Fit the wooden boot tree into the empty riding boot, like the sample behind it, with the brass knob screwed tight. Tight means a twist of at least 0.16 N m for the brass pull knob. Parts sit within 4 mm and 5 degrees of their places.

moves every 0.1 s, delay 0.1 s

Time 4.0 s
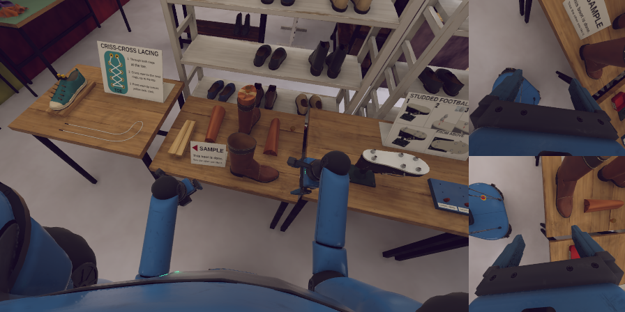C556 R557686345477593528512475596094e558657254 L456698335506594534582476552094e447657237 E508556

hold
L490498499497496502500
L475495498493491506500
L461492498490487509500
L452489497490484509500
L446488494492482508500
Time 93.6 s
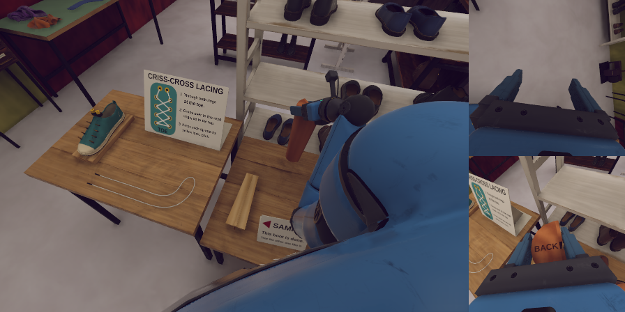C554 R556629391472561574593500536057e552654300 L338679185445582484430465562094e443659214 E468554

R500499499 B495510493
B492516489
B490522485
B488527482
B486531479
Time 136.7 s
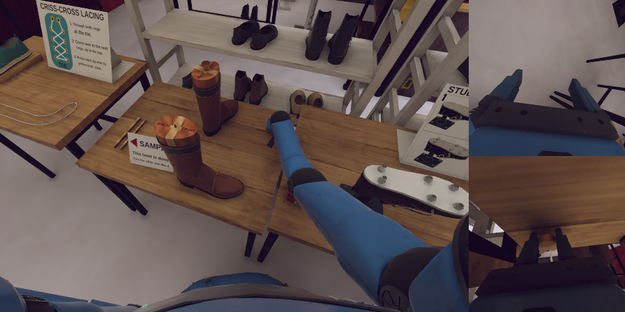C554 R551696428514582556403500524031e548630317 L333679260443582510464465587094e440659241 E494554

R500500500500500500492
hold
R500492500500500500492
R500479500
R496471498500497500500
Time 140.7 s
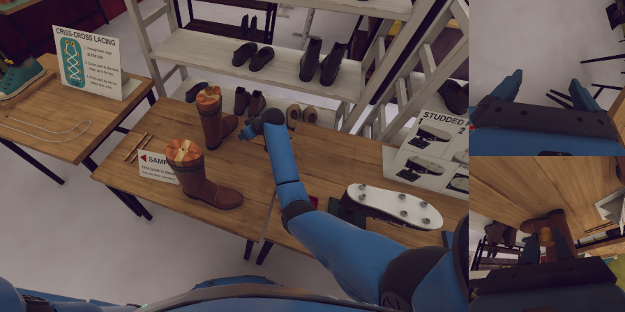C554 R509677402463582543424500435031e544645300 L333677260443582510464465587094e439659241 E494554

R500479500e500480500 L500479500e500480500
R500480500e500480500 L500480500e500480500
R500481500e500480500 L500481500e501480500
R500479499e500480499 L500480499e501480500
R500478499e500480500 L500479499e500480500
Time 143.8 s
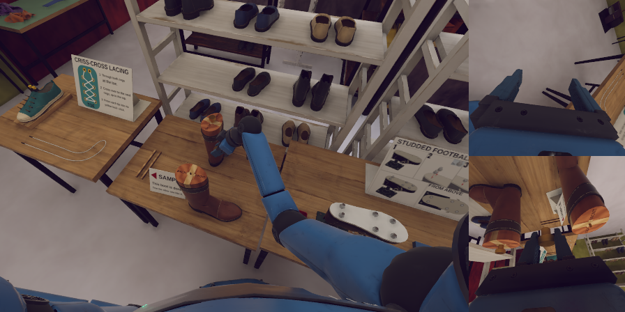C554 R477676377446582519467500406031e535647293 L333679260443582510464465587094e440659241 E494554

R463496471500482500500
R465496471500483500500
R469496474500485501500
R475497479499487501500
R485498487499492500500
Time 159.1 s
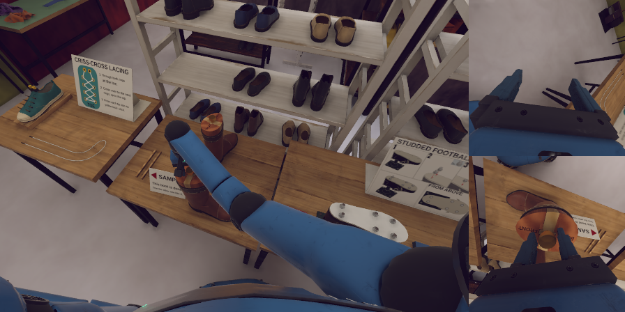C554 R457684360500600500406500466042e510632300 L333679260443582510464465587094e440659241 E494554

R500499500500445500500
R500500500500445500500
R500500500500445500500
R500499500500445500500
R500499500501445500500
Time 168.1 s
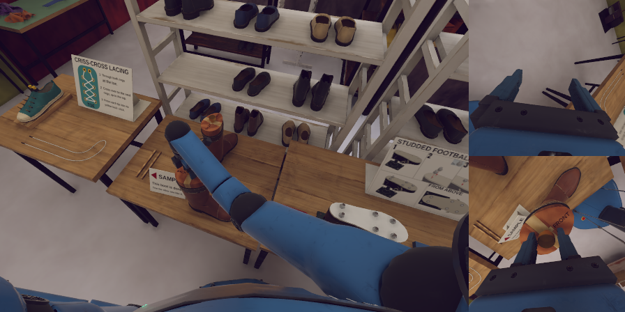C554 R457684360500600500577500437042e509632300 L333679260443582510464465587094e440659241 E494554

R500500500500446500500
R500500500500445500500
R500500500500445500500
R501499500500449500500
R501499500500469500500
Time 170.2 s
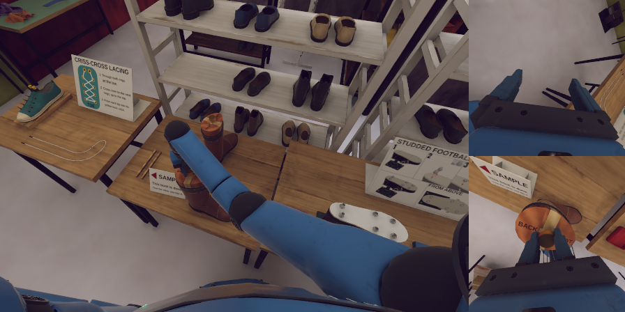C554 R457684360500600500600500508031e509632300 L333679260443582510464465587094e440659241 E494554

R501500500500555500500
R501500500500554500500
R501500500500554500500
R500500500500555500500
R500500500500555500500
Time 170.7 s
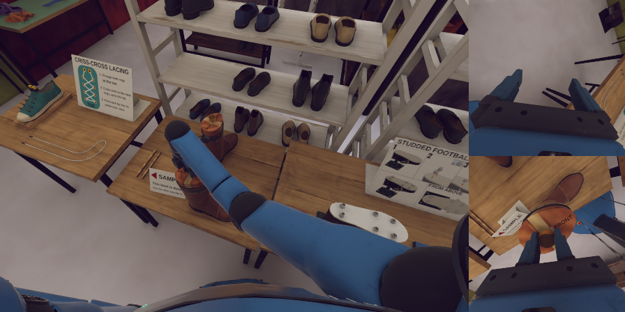C554 R457684360500600500557500418031e510632300 L333679260443582510464465587094e440659241 E494554

R501500500500555500500
R501500500500555500500
R501500500500555500500
R501500500500555500500
R501500499500555500500
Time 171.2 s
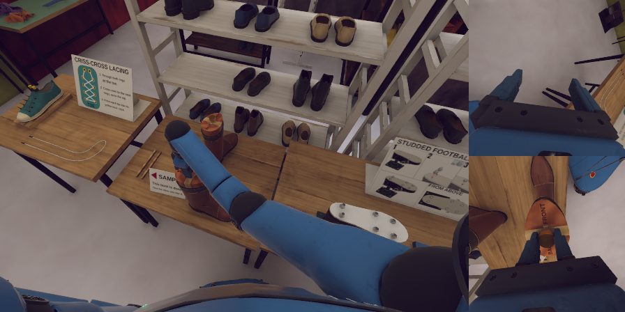C554 R457684360500600500457500410031e510632300 L334679260443582510464465587094e440659241 E494554

R500500499500555500500
R500500499500555500500
R500500499500555500500
R500500500500555500500
R500500500500555500500
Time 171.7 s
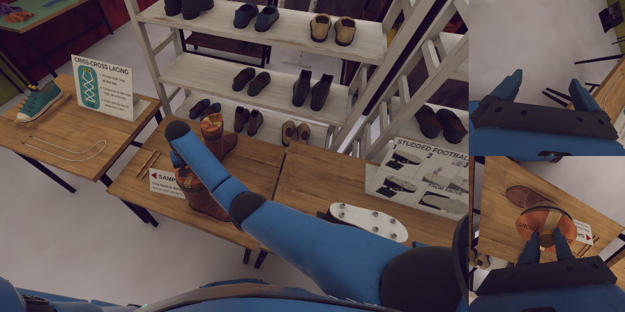C554 R457684360500600500400500493031e510632300 L333679260443582510464465587094e440659241 E494554

R500500500500555500500
R500500499500554500500
R500500499500555500500
R500500500500555500500
R500500500500555500500
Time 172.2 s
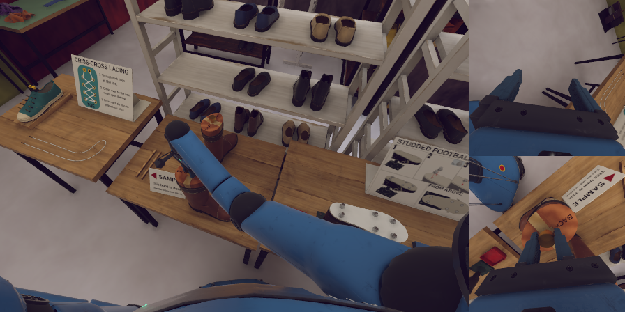C554 R457684360500600500444500583031e509632300 L333679260443582510464465587094e440659241 E494554

R500500500500555500500
R500500499500555500500
R500500499500555501500
R500500500500551501500
R500500500500531500500
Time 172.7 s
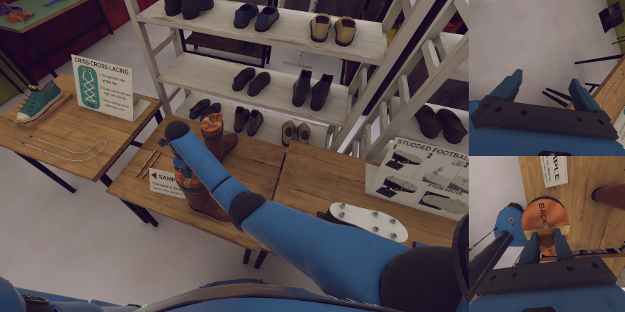C554 R457685360500600500544500590031e510632300 L333679260443582510464465587094e440659241 E494554

R500500500500510500500
R500500500500502500500
hold
hold
R500500500500500500511
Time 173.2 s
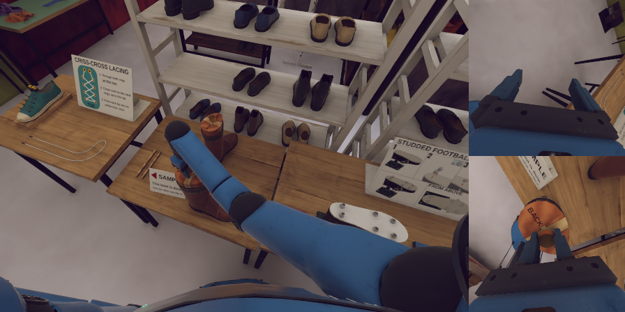C554 R457685360500600500560500580031e510632300 L333679260443582510464465587094e440659241 E494554

hold
hold
hold
R500500500500496500500
R500500500500476500500
R500500500500456500500
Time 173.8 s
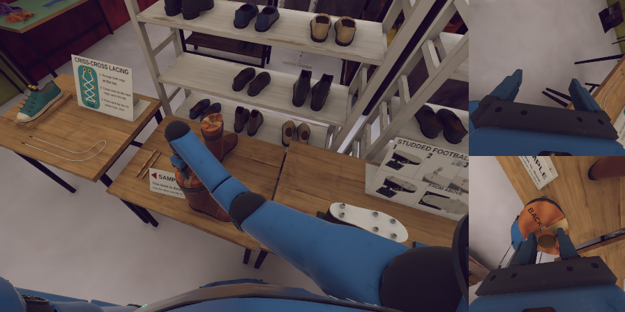C554 R457685360500600500553500585042e510632300 L333679260443582510464465587094e440659241 E494554

R501499500500447500500
R501499499500445500500
R500500499500445500500
R500500500500445500500
R500500500500445500500
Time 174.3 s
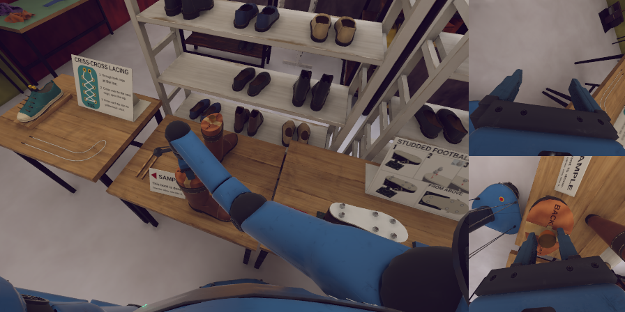C554 R457685360500600500456500590042e510632300 L333679260443582510464465587094e440659241 E494554

R500500500500446500500
R500500500500446500500
R500499500500445500500
R500499500500445500500
R500500500501445500500
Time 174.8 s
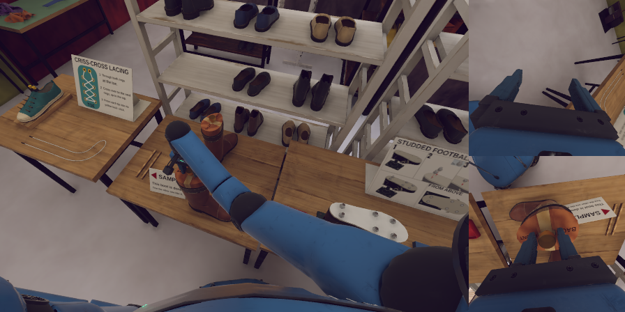C554 R457685360500600500400500507042e510632300 L333679260443582510464465587094e440659241 E494554

R500500500501445500500
R501500499500445499500
R500499500500446499500
R500500500500446500500
R500500500500445500500
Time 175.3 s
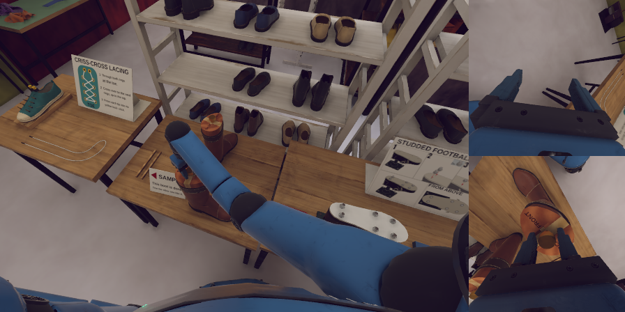C554 R457685360500600500453500412042e510632300 L333679260443582510464465587094e440659241 E494554

R500500500500445500500
R500499500500445500500
R501499500500445500500
R500500500501445500500
R500500500501446500500
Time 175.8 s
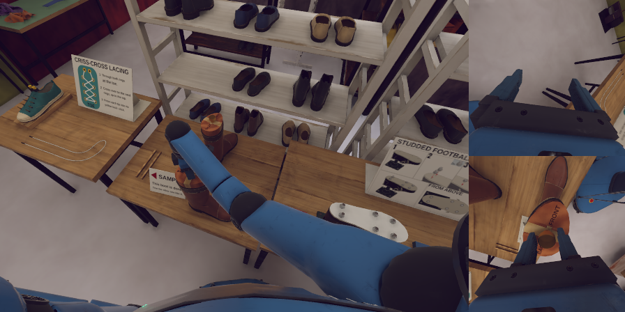C554 R457685360500600500545500411042e510632300 L333679260443582510464465587094e440659241 E494554

R500500499500446499500
R500499499500445499500
R500499500500445500500
R500500500500445500500
R500500500500445500500
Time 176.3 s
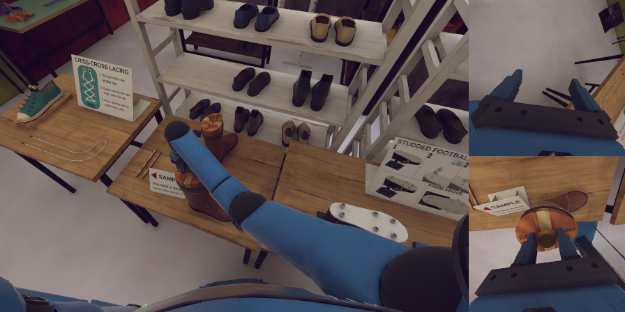C554 R457685360500600500600500494042e510632300 L333679260443582510464465587094e440659241 E494554

R500500500500449500500
R501500500500469500500
hold
R500500500500499500500
hold
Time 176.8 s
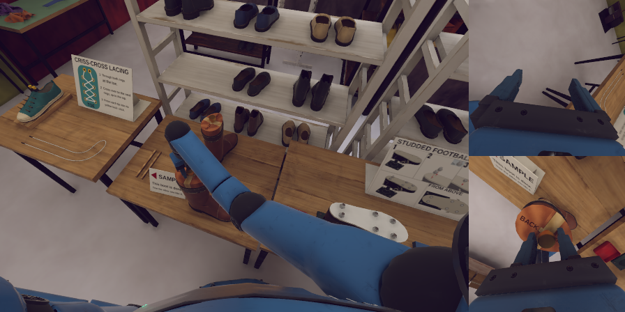C554 R457685360500600500586500551042e510632300 L333679260443582510464465587094e440659241 E494554

R500499500500500500492
hold
hold
hold
R500500499500500500492
hold
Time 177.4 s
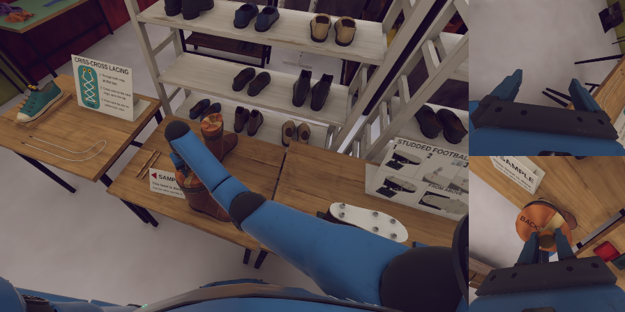C554 R457685360500600500586500551031e510632300 L333679260443582510464465587094e440659241 E494554

R500500500500504500500
R500500500500523500500
R500500500500544501492
R500500500500553501500
R500500500500554500500
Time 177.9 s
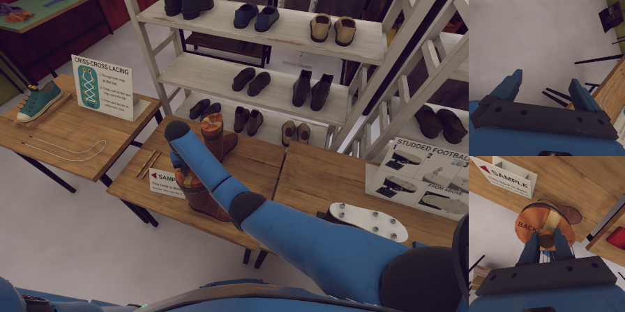C554 R457685360500600500600500498031e510632300 L333679260443582510464465587094e440659241 E494554

R500500500500554500500
R500500500500555501500
R500500500500555501500
R500500500500555500500
R500500500500555500500
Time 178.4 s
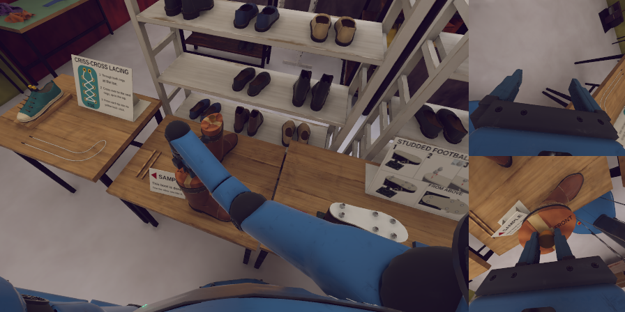C554 R457685360500600500548500413031e509632300 L333679260443582510464465587094e440659241 E494554

R500500500501555500500
R500500500501554500500
R500500500500554500500
R500500500500555500500
R500500500501555500500
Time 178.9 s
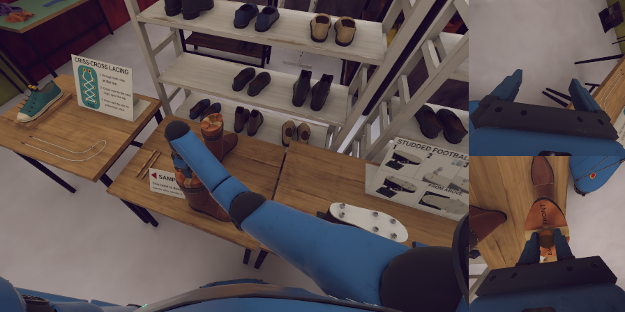C554 R457685360500600500458500409031e509632300 L333679260443582510464465587094e440659241 E494554

R500500500501554500500
R501500500500554500500
R501500500500555500500
R500500499500555500500
R500500500500555500500
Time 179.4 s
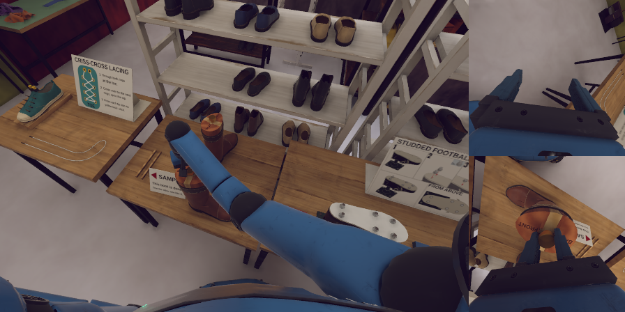C554 R457685360500600500400500491031e510632300 L333679260443582510464465587094e440659241 E494554

R500500500500555500500
R500500500500555500500
R500500499500554500500
R500500500500554500500
R500500500500555500500
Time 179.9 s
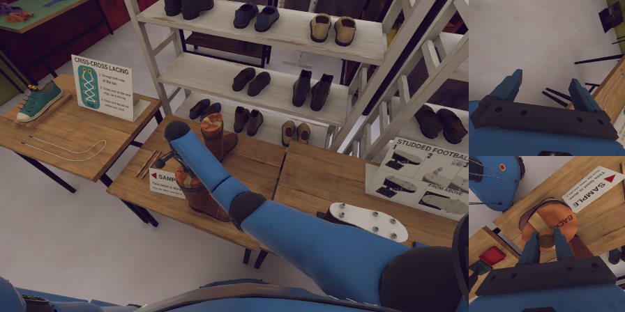C554 R457685360500600500442500582031e509632300 L333679260443582510464465587094e440659241 E494554

R501500500500555501500
R501500500500551501500
R500500499500532500500
R500500499500512499500
R500500500500503500500
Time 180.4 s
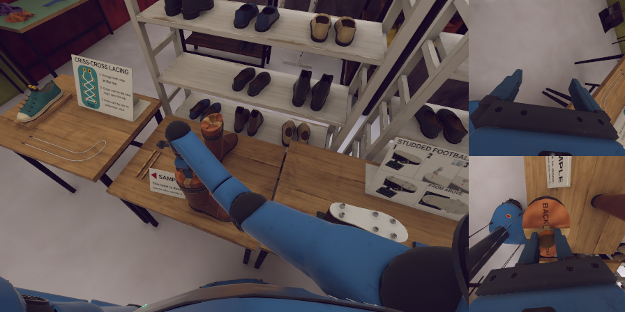C554 R457685360500600500518500598031e510632300 L333679260443582510464465587094e440659241 E494554

hold
R501500500500501500529
hold
hold
hold
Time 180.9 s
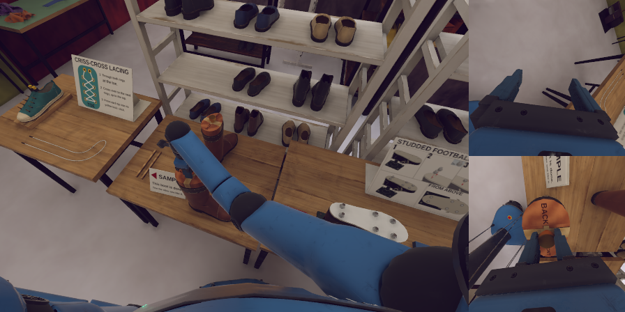C554 R457685360500600500518500598039e510632300 L333679260443582510464465587094e440659241 E494554

hold
hold
hold
hold
R499497499
R499487499
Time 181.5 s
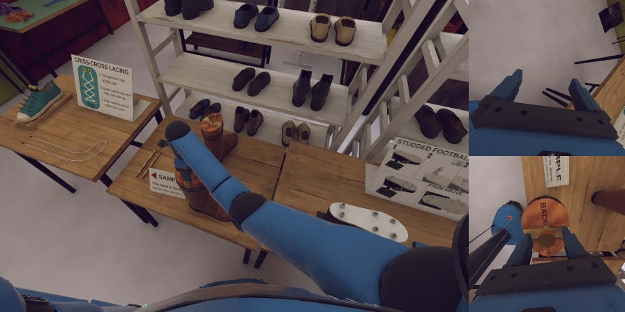C554 R457685360500600500519500598060e510632300 L333679260443582510464465587094e440659241 E494554

R500476500501500501500
R500474501505500505500
R501478499510500510500
R506483493515500514500
R512488487518500515500
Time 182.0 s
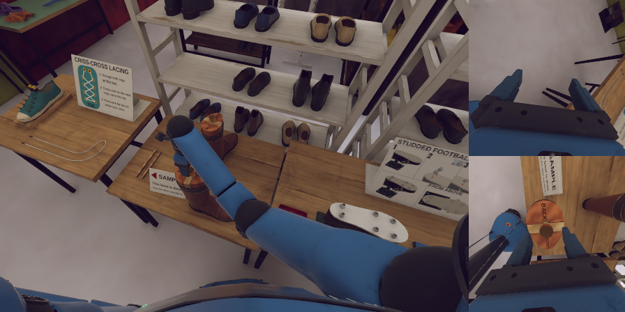C554 R458673359486598515520488597060e516640293 L334679260444582510464465587094e441659241 E494554

R519492479518500515500
R523495474517500515500
R521498476514500513500
R517499481511500509500
R510500490506500505500
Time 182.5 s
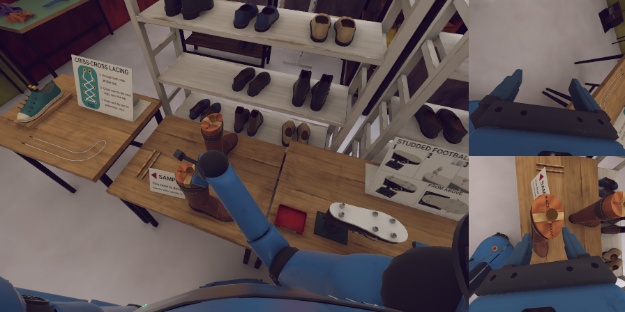C554 R469670347463583542526465590060e536656269 L333679260443582510464465587094e440659242 E494554

R503501496502500502500
hold
hold
hold
hold
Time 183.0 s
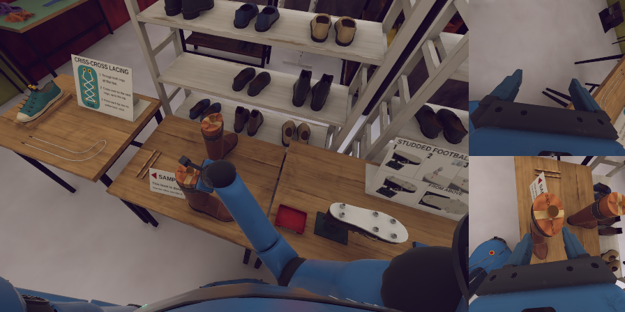C554 R469670346462582543526465590060e539657266 L334679260443582510464465587094e440659241 E494554

hold
hold
hold
hold
hold
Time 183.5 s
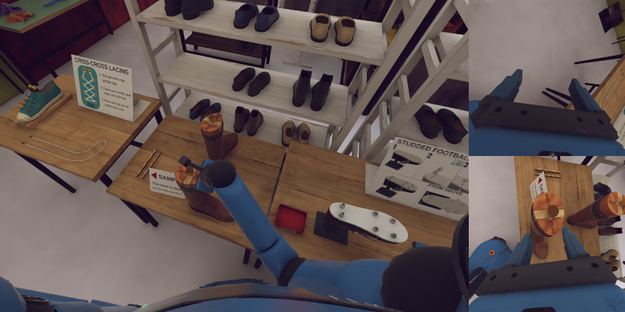C554 R469670346462582543526465590060e539657267 L333679260443582510464465587094e440659241 E494554

hold
hold
hold
hold
hold
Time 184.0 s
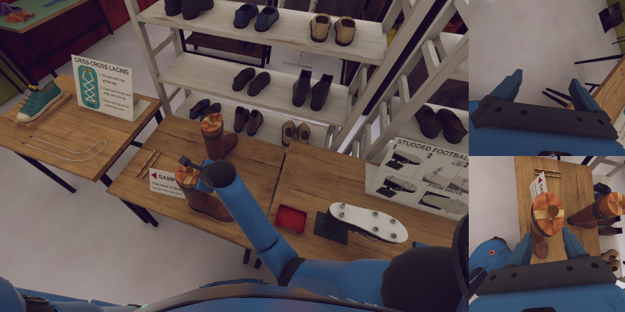C554 R469670346462582543526465590060e538657267 L333679260443582510464465587094e440659241 E494554

hold
hold
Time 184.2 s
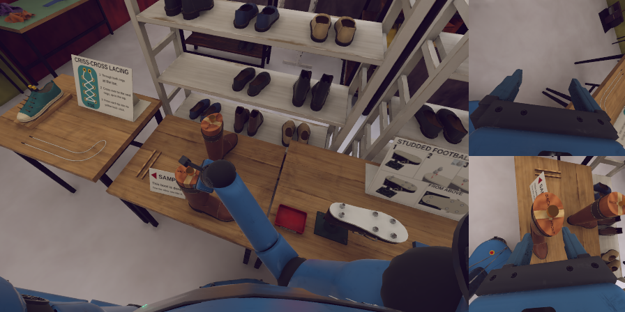C554 R469670346462582543526465590060e539657267 L333679260443582510464465587094e440659241 E494554

hold
hold
hold
hold
hold
hold
hold
hold
R500499500
done
